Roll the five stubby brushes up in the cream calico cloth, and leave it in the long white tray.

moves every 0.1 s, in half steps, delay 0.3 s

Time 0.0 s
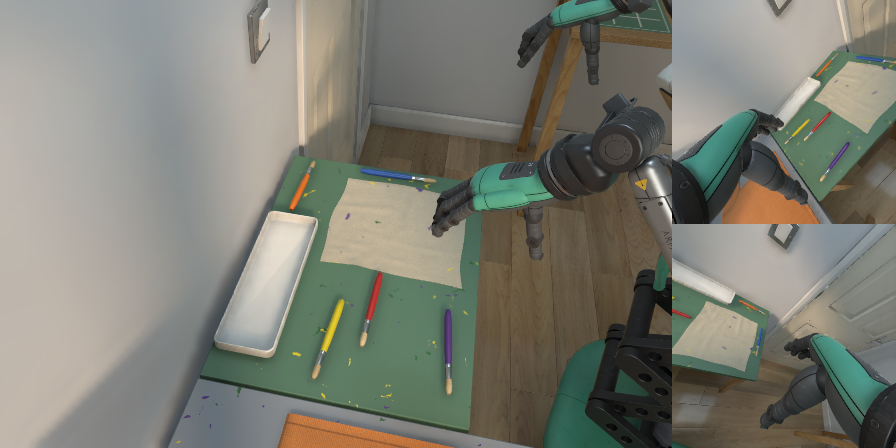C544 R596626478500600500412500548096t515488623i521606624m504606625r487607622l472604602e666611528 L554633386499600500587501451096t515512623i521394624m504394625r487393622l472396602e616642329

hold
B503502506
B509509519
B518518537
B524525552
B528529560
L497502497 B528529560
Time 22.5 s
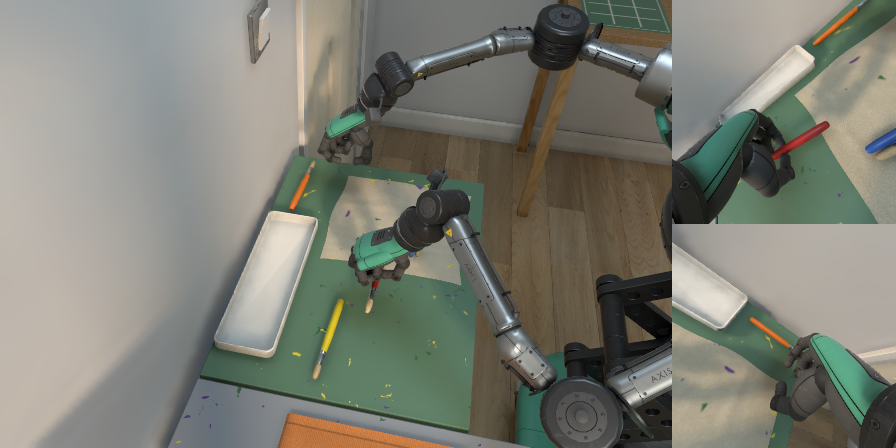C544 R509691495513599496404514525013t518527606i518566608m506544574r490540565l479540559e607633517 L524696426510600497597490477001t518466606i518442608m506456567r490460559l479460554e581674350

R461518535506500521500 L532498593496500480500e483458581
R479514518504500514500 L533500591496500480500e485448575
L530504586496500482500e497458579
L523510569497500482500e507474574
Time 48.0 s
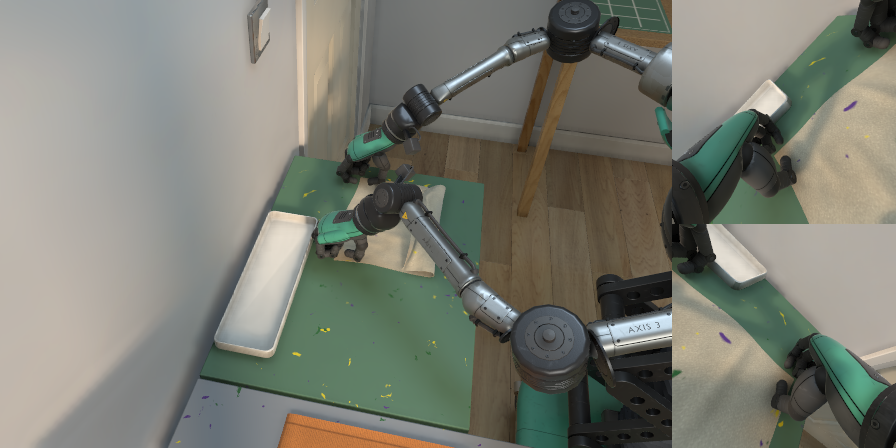C544 R520709499500600500400500506009t517529606i518565607m506543574r490540566l478539560e618635530 L507707447499600500592501460009t517470606i518435607m506456574r490460566l478461559e574663364

Ri500496501 Lt500498501i500504501
Rt500502501i500496501 Li500504500
Rt500502500i501495500 Lt500498500i500504500
Rt500503500i501495500 Li500504500
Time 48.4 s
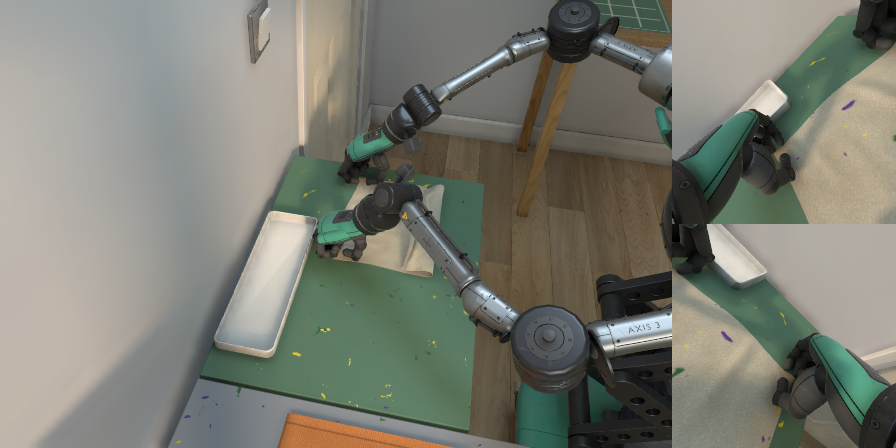C544 R519709499500600500400500506003t517533606i518560608m506543574r490540566l478539560e618635530 L507707447499600501592501460004t517466606i518438607m506456574r490460566l478461559e574663364

Ri501495500 Lt500498500i500504501
Rt500502500i500496500 Li500504501
Rt500502500i500496500 L503512499t500498501i500504501
Rt500503500i500496500 Lt500498501i500504501
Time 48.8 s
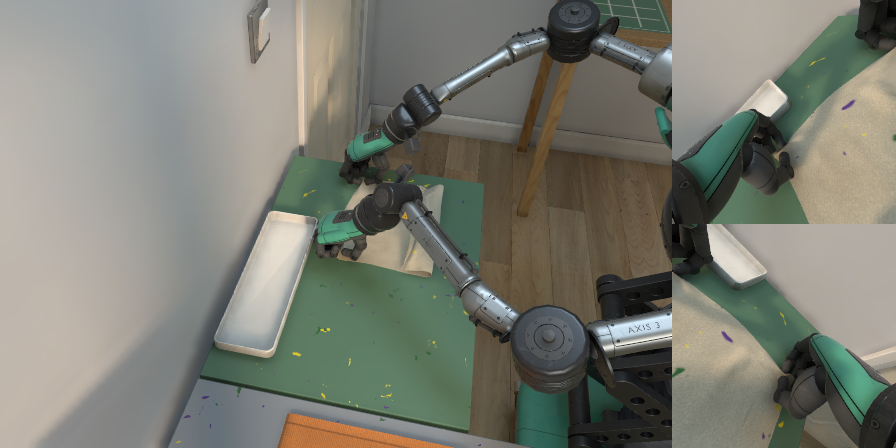C544 R519709499500600500400500506000t517536606i519556608m506543574r490540566l478539560e618635530 L507707447499600501592501460000t517464606i518441607m506456574r490460566l478461559e574663364

Rt500504501 Lt500498501i500504501
Rt500504500i501496499 L503512499t500497500i500504500
Rt500502499i500498499 Lt501497500i501504500
Rt501506496i501493496m500500498r500500498l501500498 Lt501499500
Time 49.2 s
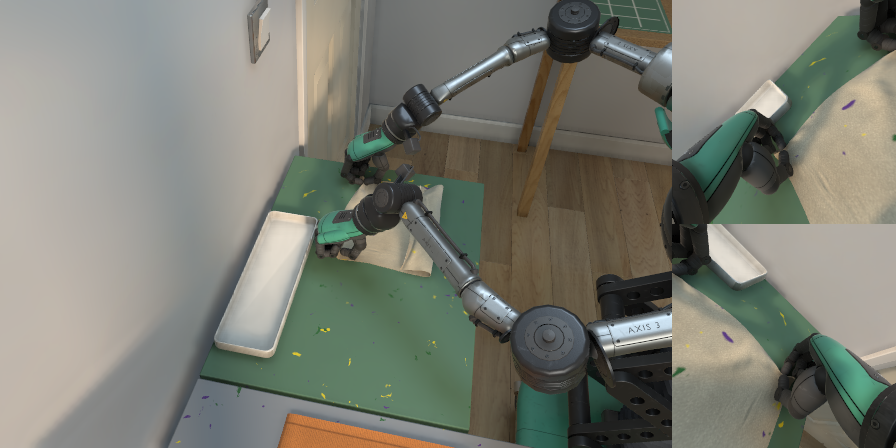C544 R519709499500600500400500506000t517538607i519552608m506543574r490540566l478539560e618635530 L507707447499600501592501460000t517462606i519446607m506456574r490460566l478461559e574663364

Rt501510494i502490494m500500497r500500497 Lt501499499i501502499
Rt502512493i503489493m500500497l501500497 Lt501494497i501506497m500500498r500500498l501500498
Rm500500497r500500497l501500497 Lt501490494i501509494m500500497r500500497
Rm500500497r500500497 Lt501489494i501510494m500500497l501500497
R501504503i502490494m500500497l500500498 Li500509495m500500497r500500497
R504498501m500500497r500500497l500500498 L504502499m500500497r500500497l501500498
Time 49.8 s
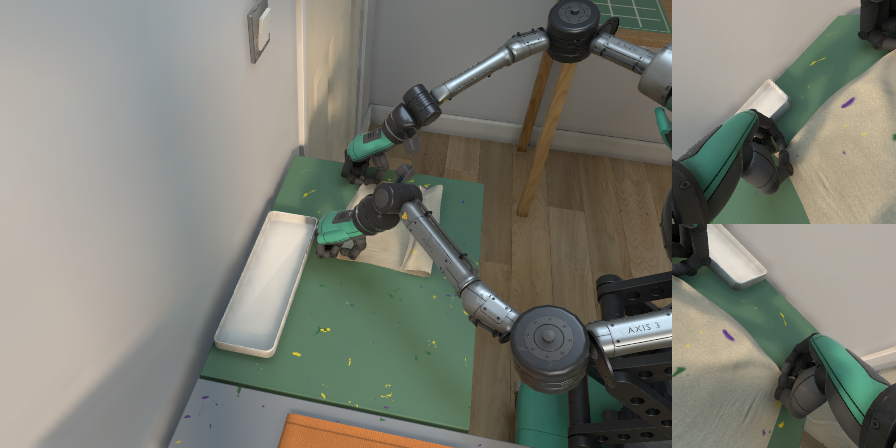C544 R519709499500600500400500506000t518539606i519552607m506543572r490540564l479539558e618635530 L507707447499600501592501460000t518461606i520447607m506456574r490460566l478461559e574663363

R506490502m500500497l500500498 L505494497m500500497l501500498
R506478500t501511494m500500497r500501497l500501498 L507482498i498508496m500500497r500500497l500500498
R509470499m500500497l500501498 L509472497m500500497l500500498
R513466498m500500497r500501498 L514464496m500500497r500499497l500500498
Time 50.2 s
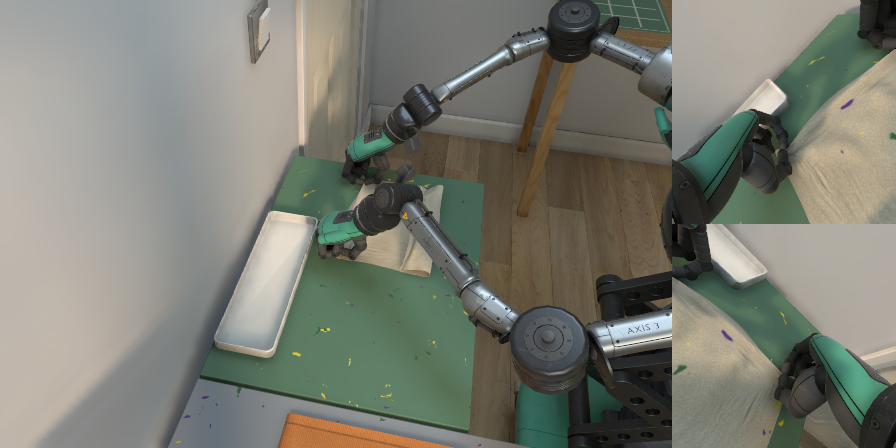C544 R520709499501600500400501506000t518539606i520552607m506543568r490540560l479539554e618634530 L507707447500600500592500460000t516459605i523448606m506456569r490460562l479461556e574663363

R516466497m500501498r500501498l500501498 L515464494m500500497r500499497l500499498
R511478499 L509478497m500500497
R504492499500500500500m500501499r500501499l500501499 L503494499m500499498r500499498l500499499
Rm500501499r499502499 Lm500499498l500499499
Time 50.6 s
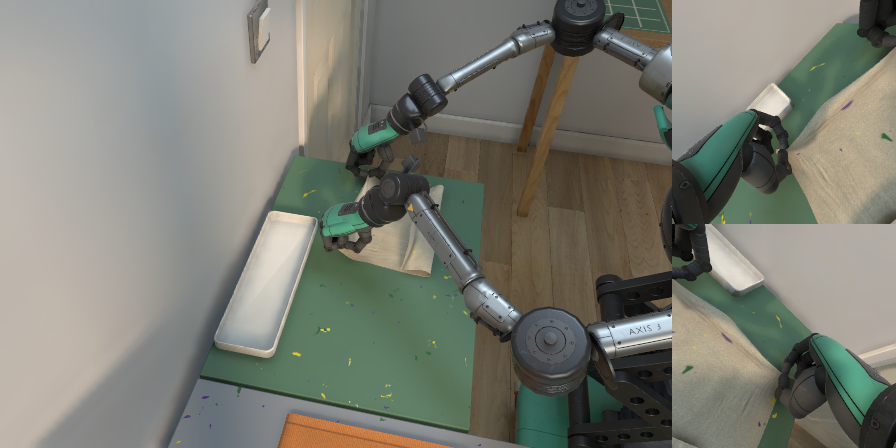C544 R522703499500600500400500506000t518539606i520552607m506543564r490541558l478540552e621632532 L510701447500600500592500460000t516459605i523448606m506456566r490459559l479460553e573662362

Lr500499499
R504496499 L504494499r500499499l500499499
R523472495 L521470494
R541446491e534472520 L539446490r499499499
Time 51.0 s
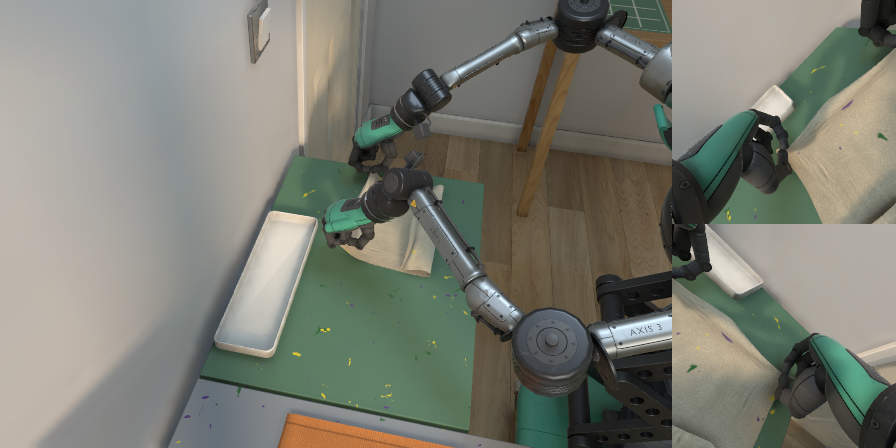C544 R523701498500600500400500506000t518539606i520552607m506545563r490542556l478541551e622631533 L510699446500600500592500460000t516459605i523448607m506455563r490458557l478459551e573661361

R555438487e541466522 L555438487
R564446486 L564444486
R571460484 L568458485
R573468482 L573466484e504490468
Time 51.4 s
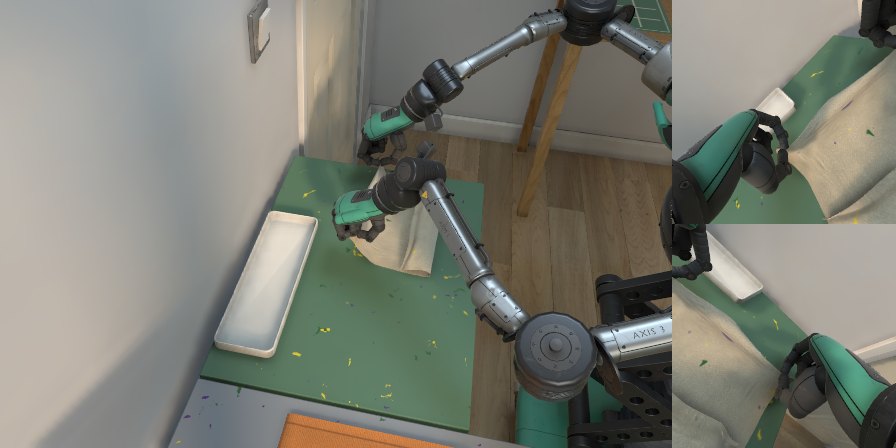C544 R527695497500600500400500506000t518539606i520552607m506545563r490543556l478542551e626628535 L515693445500600500592500460000t516459605i523448607m506455562r490458556l478458551e573660358

R578480480 L578480482e506492468
R581492479 L580490480
R580512480 L580510482
R573530482 L575528483
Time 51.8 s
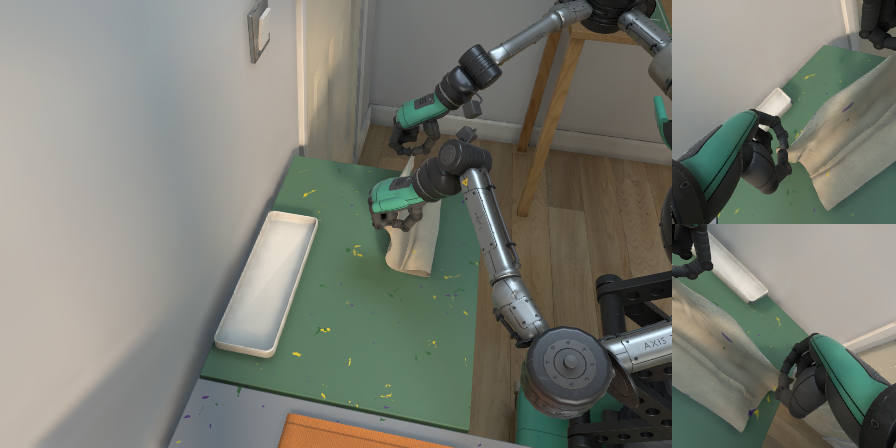C544 R544685493499600500400499506000t518539606i520552607m506545563r490543556l478542551e637624541 L531683441499600500592501460000t516459605i523448607m506455562r489457556l478458551e574657351

R565548484 L566548486
R553558486 L554560489
R542560489 L543560491
R530554491 L534552494e511516487
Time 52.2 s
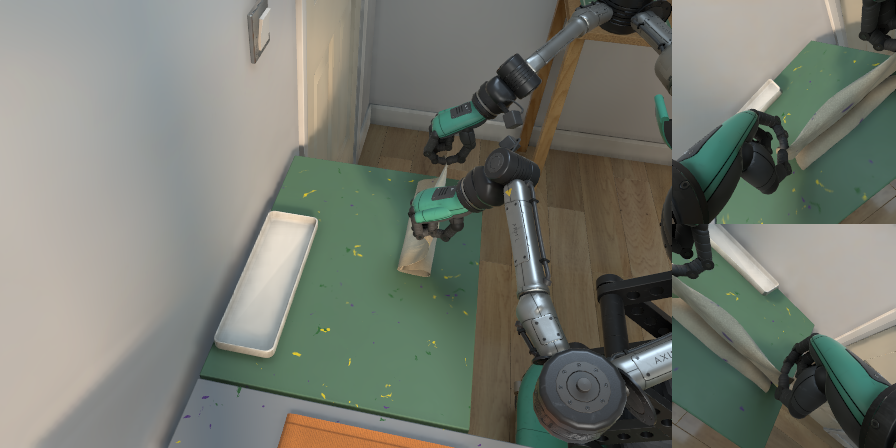C544 R561688489499600500400499506000t518539606i520551607m506545563r490543556l478542551e647627545 L548686437499600500592501460000t516459605i523448607m506455562r489457556l478458551e576659345

R523540493 L527540496
R521530494 L520530496
R515524494e500504500 L516524497
R509522497e496500499 L511522499
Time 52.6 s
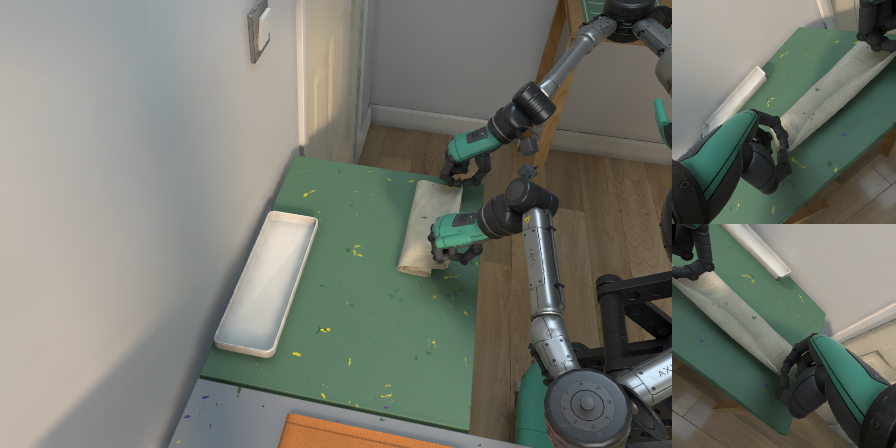C544 R569701487500600500400500506000t518539606i520551607m506545563r490543556l478542551e651632547 L557699435500600500592500460000t516459605i523448607m506455562r489457556l478458551e580665341

R505514497t501506496i501495496m500499503r500499502l500499501 L504514499t503495497i498504497m500500503r500501502l500501501
Rt500498499i499504499m500498507r500499504l501499503 Lt502503500i497496500m500501506r501502507l501502505
Rt500493500i498511500m500499507r501497507l501498507 Lt501509502i496490501m500501510r500502506l501503506
Rt500492501i498511501m500500506r500498508l501499505 Lt501510503i497489501m500501509r500501504l501502507
